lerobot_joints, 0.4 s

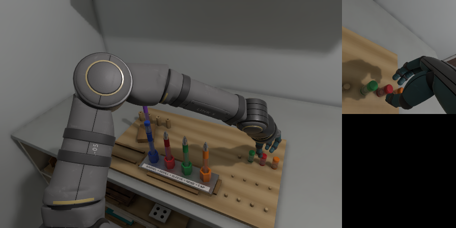R joints 157 -45 118 104 77 31 -49, 525 -217 870, 0 0 -100, 86 -50 0, 27, tips 12 20 104, 21 59 105, 5 59 105. Torso joints 492. Base. Camera 23 -215 1354, 69 42 -59, 46 -89 -9
{"j1.pos": 157.0, "j2.pos": -44.8, "j3.pos": 117.8, "j4.pos": 103.5, "j5.pos": 76.9, "j6.pos": 30.9, "j7.pos": -49.4, "grip.pos": 33, "thumb_x.pos": 12.2, "thumb_y.pos": 19.8, "thumb_z.pos": 104.1, "index_x.pos": 20.5, "index_y.pos": 59.4, "index_z.pos": 105.4, "middle_x.pos": 5.3, "middle_y.pos": 59.3, "middle_z.pos": 104.8, "t1.pos": 492.2, "forward.pos": 0.0, "left.pos": 0.0, "turn_left.pos": 0.0}

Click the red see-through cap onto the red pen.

{"j1.pos": 157.1, "j2.pos": -51.2, "j3.pos": 118.1, "j4.pos": 104.4, "j5.pos": 89.0, "j6.pos": 31.5, "j7.pos": -57.1, "grip.pos": 34, "thumb_x.pos": 12.3, "thumb_y.pos": 19.5, "thumb_z.pos": 104.1, "index_x.pos": 20.5, "index_y.pos": 59.5, "index_z.pos": 105.4, "middle_x.pos": 5.4, "middle_y.pos": 59.3, "middle_z.pos": 104.8, "t1.pos": 492.9, "forward.pos": 0.0, "left.pos": 0.0, "turn_left.pos": 0.0}
